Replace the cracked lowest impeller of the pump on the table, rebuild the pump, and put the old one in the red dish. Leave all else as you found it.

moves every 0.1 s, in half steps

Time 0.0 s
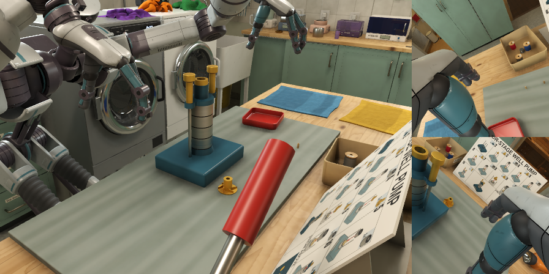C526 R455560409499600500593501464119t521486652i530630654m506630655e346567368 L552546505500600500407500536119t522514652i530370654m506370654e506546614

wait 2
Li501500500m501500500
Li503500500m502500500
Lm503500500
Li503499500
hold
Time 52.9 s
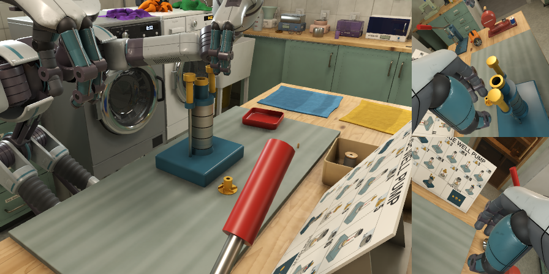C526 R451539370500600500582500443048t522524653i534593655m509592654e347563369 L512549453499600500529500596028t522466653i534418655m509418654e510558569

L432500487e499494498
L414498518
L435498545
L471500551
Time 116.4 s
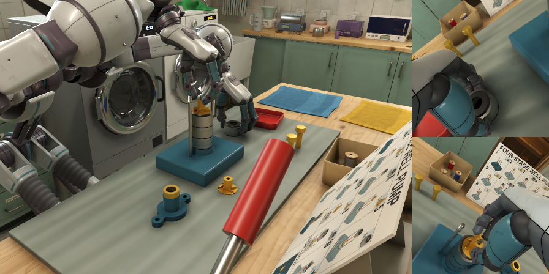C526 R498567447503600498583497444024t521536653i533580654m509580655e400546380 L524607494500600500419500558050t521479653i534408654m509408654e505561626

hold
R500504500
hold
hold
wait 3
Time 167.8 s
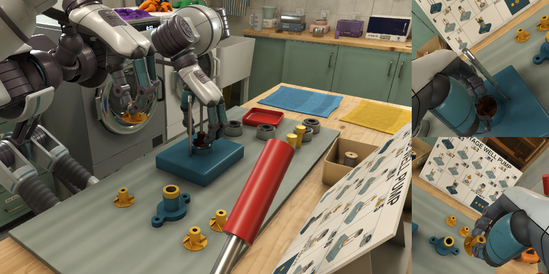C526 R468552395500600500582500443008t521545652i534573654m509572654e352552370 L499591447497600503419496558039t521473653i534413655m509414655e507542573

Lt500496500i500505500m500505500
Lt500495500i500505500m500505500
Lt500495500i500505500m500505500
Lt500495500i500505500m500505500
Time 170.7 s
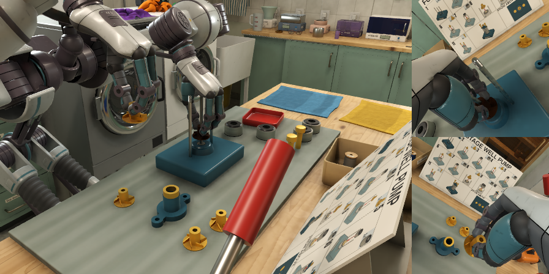C526 R468552395500600500582500443008t521545652i533574654m509572654e352553370 L499584447499600501419499558007t521456652i535426655m508432653e506538574

L499398498
L499392498e484454499
L497394499e481450498
L497400499499500498500e480450500
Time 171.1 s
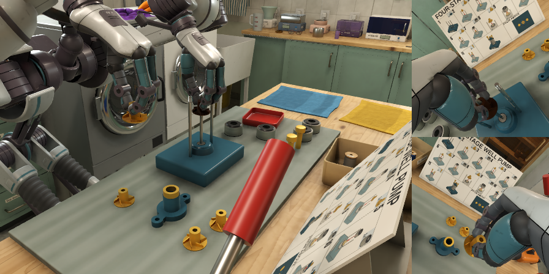C526 R468552395500600500582500443008t521545652i533574654m509572654e352552370 L499566447499600501419499558007t521456652i535426655m508432653e504530574

L497410499e481458493
L497424499t505471488i495521492e485466496
L497448499e489478496
L500478500e496490500
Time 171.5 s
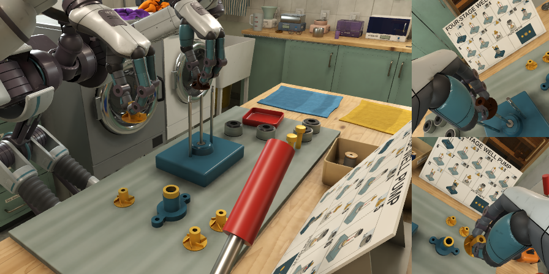C526 R467552395500600500582499443008t521545652i533574654m509572654e352552370 L498551447500600500419500558007t521456652i534426655m508432653e500523573

L502498499500500500500e501502502
Le502502504
L500502500
R500498504 L500500504t505472489i496522491m500508497
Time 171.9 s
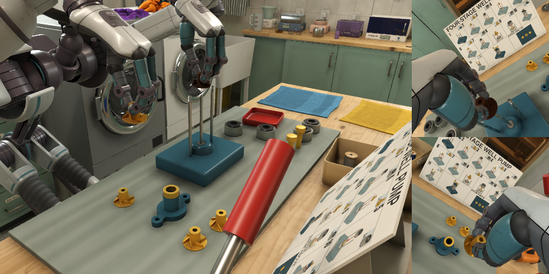C526 R468553395500600500582500443008t521545652i533574654m509572654e352552370 L499551446500600500419500558007t521456652i534425655m508433653e500523572

R508496516500504500500 L513498523t505474490i496521491m500507497
R520496533500510500500 L532498545t504475491i496520492m500506498e509510549
R533496553500516500500 L551498571497500499500t504476491m500505498e512514578
R541496569499520498500 L560500587t504476491e512520593
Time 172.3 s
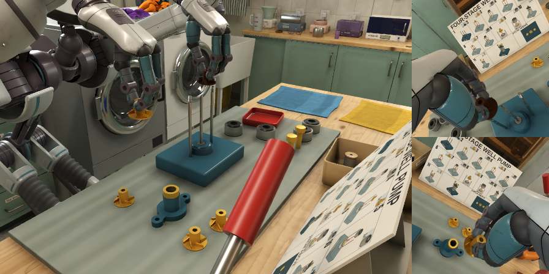C526 R471552401500600500579500438008t521545652i533574654m509572654e357550370 L504551454501600500419501558007t521457652i533426655m509433653e502525581

R544494577497522499500 L566506595i497519493m500504498e511528601
R543494579497524499500 L565514593498500501500t504477492e510536599
R545494578499524498500 L563528590e508542598
R547494578499524498500 L560540587498500501500e505548597
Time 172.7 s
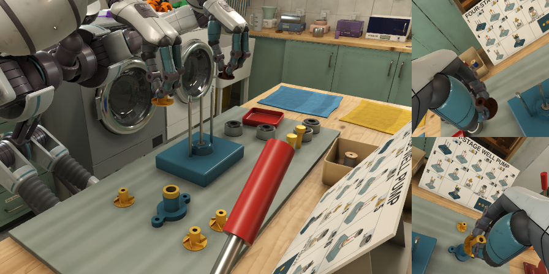C526 R480551416502600499568498426008t521545652i533574654m509572654e374542374 L517553473501600498419502558007t521457652i534426655m509432653e504531601

R547498578500524500500 L556556584e501552594
R545498578497522499500 L557562580497498499500e497550589
R539500570497508499500 L555568576e495554588
R534498559497494499500 L552568575497500499500e491554581
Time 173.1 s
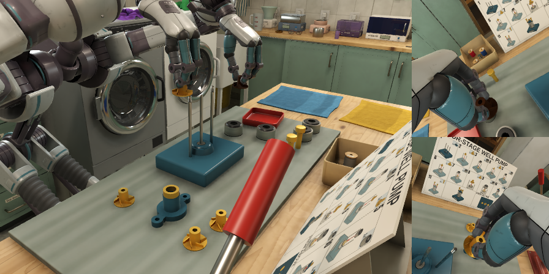C526 R489551432502600497557496418008t522545652i533574654m509572654e392535381 L528566489501600496418503558007t521457652i534426655m509432653e504541618

R528500547499480498500 L550566576e488554578
R524500542499472498500 L550566576e482550581
R520500539499468498500t501521492i498486494 L553566577498500501500e479548578
R521498536499470498500 L553566577497500499500e476546573
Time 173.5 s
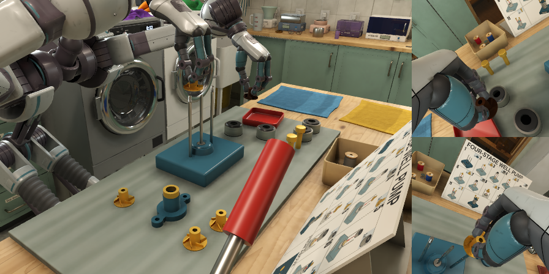C526 R494551441503600497570495429008t522544652i533573654m509572654e397534383 L539579504501600495419504558007t521457652i534426655m509432653e500552634

R519498531500474496500 L551564573e473544570
R514504526501478497500 L547562569t503478492m500503499e476544562
R510508517499484498500e499504498 L538546553e477532546
R507514510500488500500 L527534538498498501500e483520534
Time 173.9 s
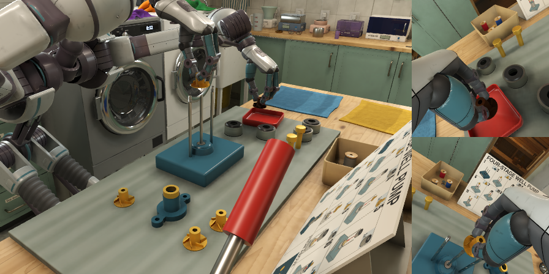C526 R497552446505600497580494441008t521544652i533573654m509572654e398536383 L548592518501600495419504558007t521457652i534426655m509432654e496560646

L514514520
R498506501502496499500 L503508507500500500500
hold
L501498497
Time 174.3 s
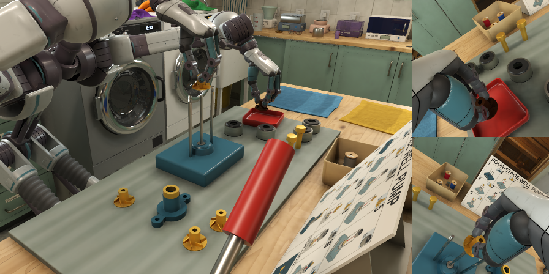C526 R498553447506600497582494444008t521544652i533573654m509572654e397535382 L550594520502600494419505558007t521456652i534426655m509432654e494561648

L500498500
R501502502 L498502501501500497500
R502510499500500504500 L496512500500500491500
R504520498501500506500 L495528498502500490500
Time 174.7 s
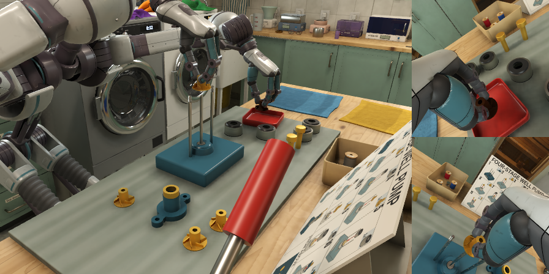C526 R498554447505600497582494444008t521544652i533573654m509572654e397536382 L550594520504600494419507558007t521456652i534426655m509432654e494561649

R504524498 L497544499
R502524499 L500550500
R499522498 L501542502i496520492
R498514501 L500526500
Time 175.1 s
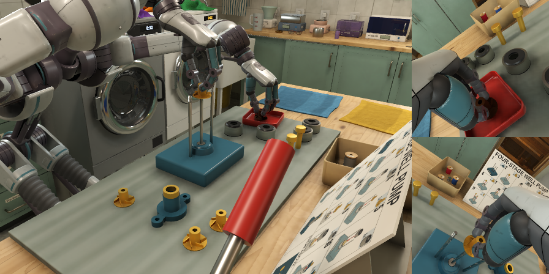C526 R498559447503600498582496444008t521544652i533573654m509572654e398538382 L550603520506600495419508558007t521456652i534426655m509432654e494565649

R498506501
L498502501
hold
hold
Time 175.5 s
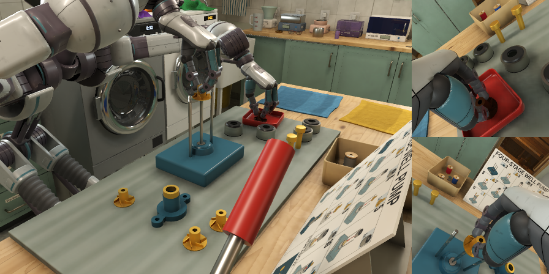C526 R498559447503600498582496444008t521544652i533573654m509572654e398538381 L550605520506600495419508558007t521457652i533426655m509432654e494566650

R500516500 L502508499t503484494i498515494m500502499
R500530500 Lt501494499i499505499m500501500
R502544499501500502500 L502506499t500501500i500499500m500499500
R504554498 L502506499
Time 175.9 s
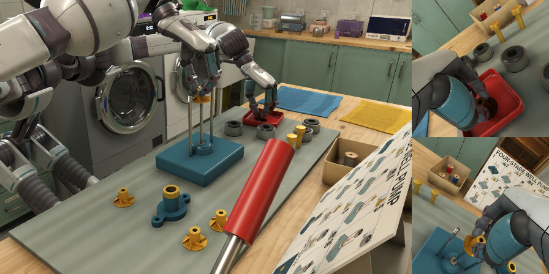C526 R498562447504600498582496444008t521544652i533573653m509572654e397540381 L549605520507600495419508558009t521458653i534425655m509432654e494566649

R504560498 Li499499500m500498500
R502560499502500504500t502522492i498488496m500492497 L502500499t500501500
R502560499e497518495 L504480498t500503500i499497500m500496500e501486497
R502558499 L508460494t500507500i500494499m500489500e503474492
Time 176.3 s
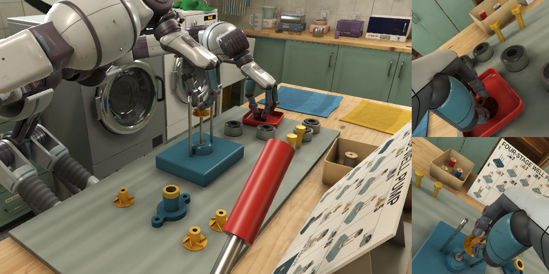C526 R498572447502600499583497444008t521544652i533573654m509572654e397544380 L550604521506600495419508558013t521460653i533423656m509430654e494566649

R502556499503500505500 L525448486t500511500i500491499m500486501
R501558497506500508500 L543452478501500502500t500512500i501491499m500486501
R505562497508500512500 L560470468502500504500t500511501i501491500m500488501
R505562497509500514500 L575488461503500503500t501511500i500490500m500489500
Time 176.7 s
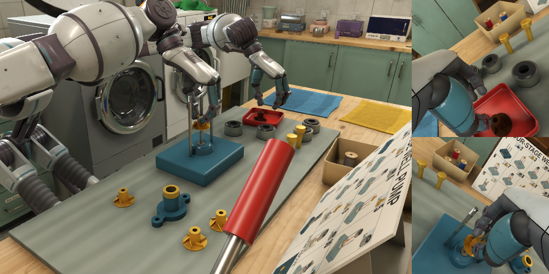C526 R498580447498600501583502444008t521544652i534573654m509572654e397547379 L557595517505600495419507558039t521472653i534412654m509413654e497561643

R504558498508500512500 L586500456503500503500t501511500i500490500m500489500e534492429
R502558499506500508500 L593502453503500503500t500511500i500489500m500489500e533490423
R502558499 L595502452503500503500t500511500i500489500m500489500e531492420
R502558499 L589504455503498503500t500508500m500491500e529494419
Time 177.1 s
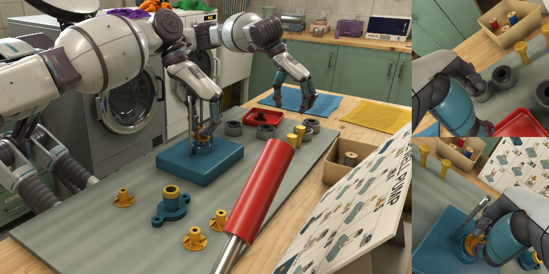C526 R498589447493600505582508444008t521544652i534572653m509573654e398551378 L574594508502600498419503558066t521485653i534399655m509400655e504560628

R500554500 L575506463
R500544500 L559504471503500501500
R500534500t504523491i498491497m499489495 L541510479
L528518485
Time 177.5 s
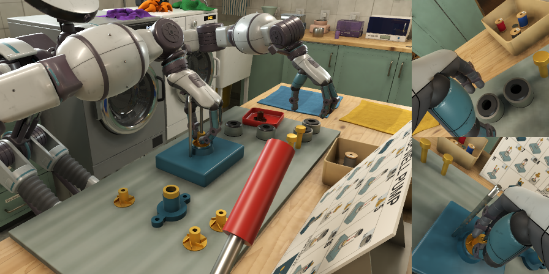C526 R498593447494600504582508444008t520544652i533572653m509572654e398553378 L586595502500600500419500558075t521490653i533395655m509394654e508560615

L516518492
hold
L504502498
hold
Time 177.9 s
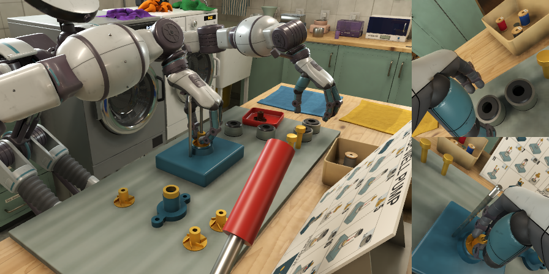C526 R499593447494600504582508444008t520543652i533571653m508572653e398553378 L588597501501600500419501558075t521490653i533395655m509394654e508561614

hold
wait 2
L507504497
L506506495
L505506496
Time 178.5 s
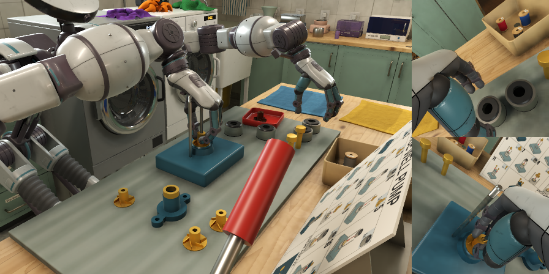C526 R499593447494600504582508444008t520543652i533571653m508572653e398553378 L588597501501600500419501558075t521490653i533395655m509394654e508561614

hold
hold
R499532498t503518494i499493498m500492497 L504514498t500496500i500502500m500502500
Rt501506498i500498499m500497499 L504526498t500493500i500505500m500505500
R499530498t500499500i500501500m500501500 L504538498
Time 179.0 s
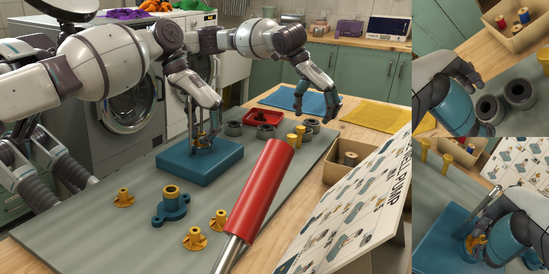C526 R499593447494600504582508444009t520542652i533571653m508572653e398553378 L588600501501600500419501558068t521486653i533398655m509397655e509562614

R499526498 L504538498i500505500m500505500
R497506499i500502501m500502501 L503532497t500497500i500501500m500501500e502506499
R497478499t501500500i500503501 L503522497t500489499i500505500m500505499
R497442499t500498500i500504501m500504501 L501512497t500501500i500501500m500501500
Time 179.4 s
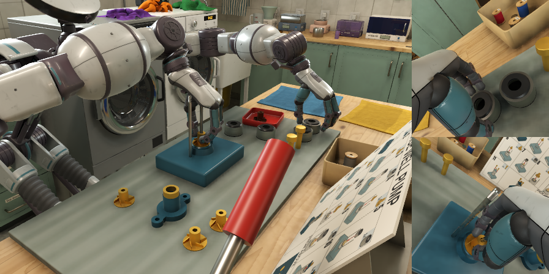C526 R499591447492600505582509444013t520541652i534574653m508574654e398553378 L589606501500600500419500558057t521480653i533402655m509402654e509564614

R497408499t501493500i500508501m500509500e500456509 Lt500493499i500505499m500505499
R498394501t501489500i500513501m501512500e501446513 Lt500504500i500499500m500499500
R501396502i500511501
R500400500i500506500m501505500
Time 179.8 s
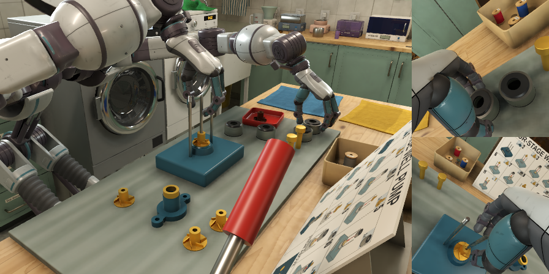C526 R498570447493600505582509444035t521531653i533586655m509586654e399544380 L588606501501600500419500558060t521482653i533402655m509402654e509564614

R501402497
R500410491t500499501
R499422478
R498448457499500498500m500501500
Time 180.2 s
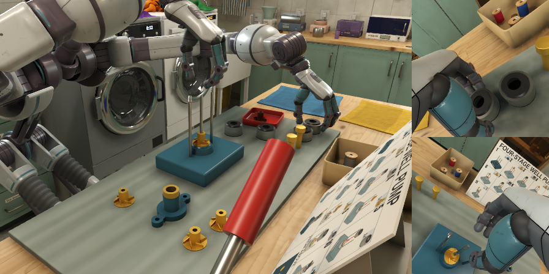C526 R498553444493600505582509444037t521529653i533587654m509586654e400537383 L589606501501600500419500558061t521483653i533402655m509401654e509564614

R496472434e463496486
R497498411498502496500
R496512401
R497532398496500495500
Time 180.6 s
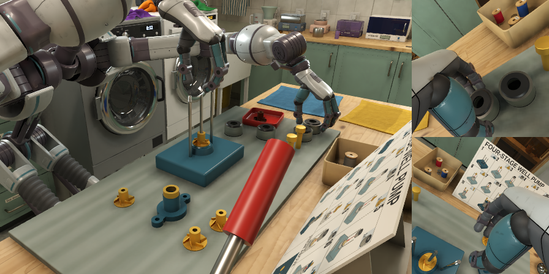C526 R498552426495600504582507443038t521529653i533587654m509587654e391539379 L589606501501600500419501558061t521483653i533402655m509401654e509564614

R497544398
R498558404496500495500
R496566409
R496572416498500496500e442540478
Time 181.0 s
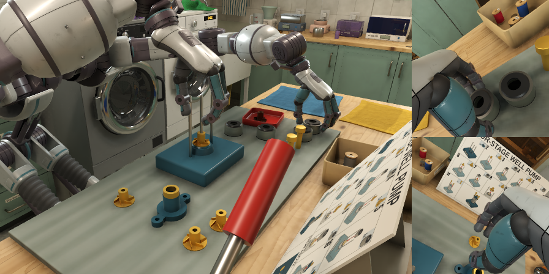C526 R497564407497600502582504443038t521529653i533587654m509587654e380548373 L589606501501600500419501558061t521483653i533402655m509401654e509564614

R496574416497500495500
R497574418496500495500
R497576418496500495500
R497576418
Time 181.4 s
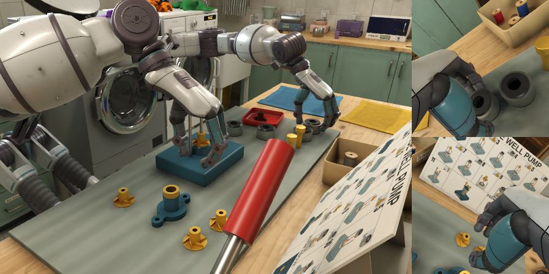C526 R497579390500600500582500443038t521529653i533587654m509587654e370556370 L589606501501600500419501558061t521483653i533402655m509401654e509564614

R495578418498500496500
R496576425498500496500
R497572431497500495500
R497558446e470516496
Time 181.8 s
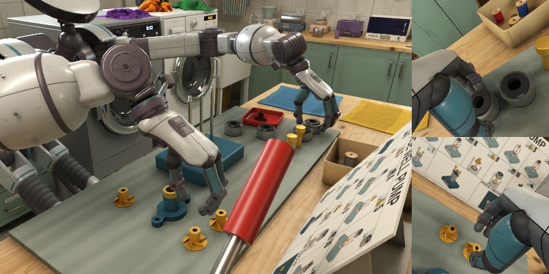C526 R496594375502600499583498444038t521529653i533587654m509587654e362563369 L589606501501600500419500558061t521483653i533402655m509401654e509564614

R498542463
R501520482
hold
hold
R500500500
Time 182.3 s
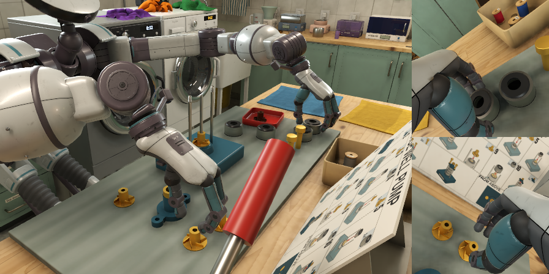C526 R496598372502600499583497444038t521529653i533587654m509587654e360564368 L589606501500600500419500558061t521483653i533402655m509401654e509564614

hold
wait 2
L496498502
hold
hold
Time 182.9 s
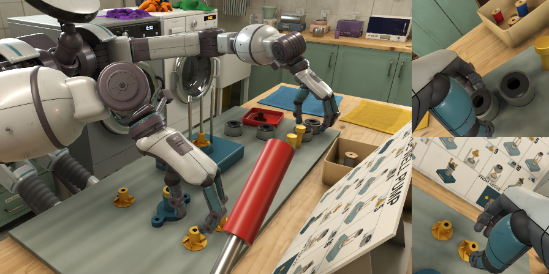C526 R496598372502600499583497444038t521529653i533587654m509587654e360564368 L588606501501600500419500558061t521483653i533401655m509401654e509564615

Lt500500501
hold
hold
R498510501t500504500i500498501m500498501 L502502499t500497500i500503500m500502501
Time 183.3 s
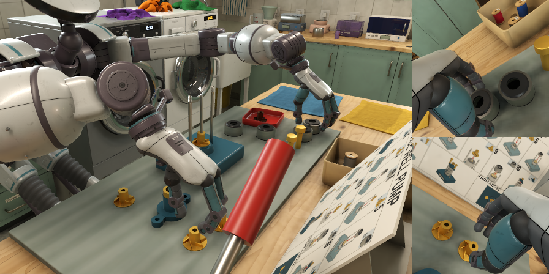C526 R496598372502600499583497444038t521529653i533587654m509587654e360564368 L588606501500600500419500558061t521483654i533402655m509401654e508564615

R499520503t500506500i500496501m500496501 L504502498t500495500i500505500m500504501
R498530501i500495500m500495500 L503502497i500505500m500505500
R500530500t500504500i500494500m500494500 Lt500495500i500505500m500505500
R500528500t501505499i500496499m500497499 Lt500501500i501500500m500505500
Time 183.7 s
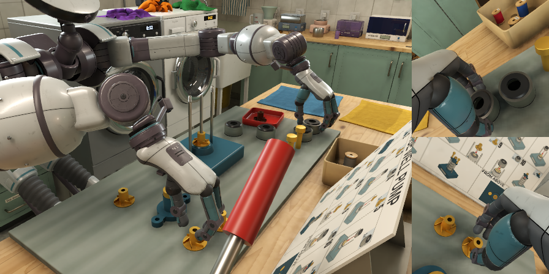C526 R496604372502600499582497444026t521535653i534581655m509581655e359566368 L589606500500600500419500558053t521479654i534406655m509406655e509564614

R500520500t500501500i500498500m500499500 Lt500499500i500501500m501500500
R500510500m500499500 Lt501489498i499505499m500504498
R500504500 Lt502478496i499510498m500508497
Lt502472494i499513498m499512497
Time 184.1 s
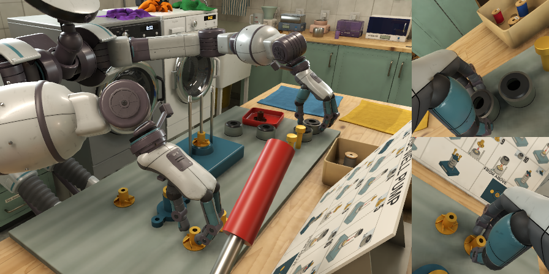C526 R496606372502600499583497444023t521536653i533580655m509580655e359567368 L589606500500600500419500558051t521478653i534406654m509407654e509564614

L500496500
L500474500i499514498m500513497
L500452500
L500440500
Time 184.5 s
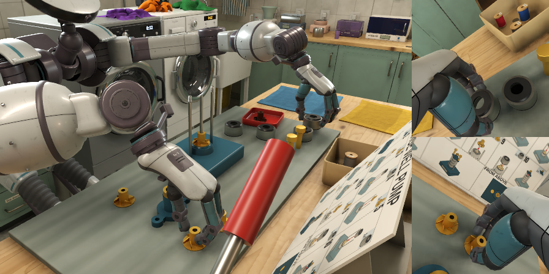C526 R496606372502600499583497444023t521536653i533580655m509580655e359567368 L589600500500600500419500558050t521477653i534407655m509407654e509563614

L500446500
L500468500
hold
hold
